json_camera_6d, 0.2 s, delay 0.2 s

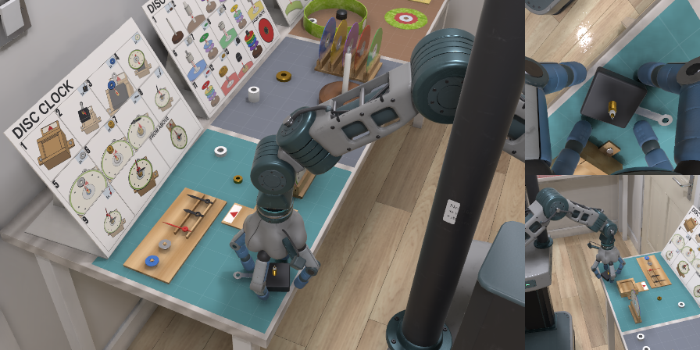R 21 175 1134, 1 73 68, -92 -27 30, 78, tips 0 -48 157, 48 0 157, 0 48 157, -48 0 157. Base. Camera 920, -1 -73 -68
{"arm": {"position": [0.021, 0.175, 1.134], "rotation": [-0.398, 0.627, -0.670, -0.917, -0.267, 0.295], "gripper": 0.078, "thumb": [0.000, -0.048, 0.157], "index": [0.048, 0.000, 0.157], "middle": [0.000, 0.048, 0.157], "ring": [-0.048, 0.000, 0.157]}, "base": [0.000, 0.000, 0.000]}

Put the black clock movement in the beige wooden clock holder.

{"arm": {"position": [0.021, 0.175, 1.134], "rotation": [-0.398, 0.627, -0.670, -0.917, -0.267, 0.295], "gripper": 0.063, "thumb": [0.000, -0.040, 0.157], "index": [0.041, 0.000, 0.157], "middle": [0.000, 0.042, 0.157], "ring": [-0.042, 0.000, 0.157]}, "base": [0.000, 0.000, 0.000]}
